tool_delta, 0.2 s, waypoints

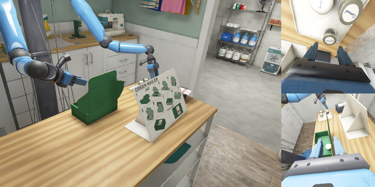R -257 425 865, 54 49 68, 78 2 -63, 36. L 161 615 1380, 30 94 -16, 45 0 89, 64. Base. Camera 711, 4 48 88, 100 -8 0

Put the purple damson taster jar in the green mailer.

R500500500 L503500510500500500500 B500500500
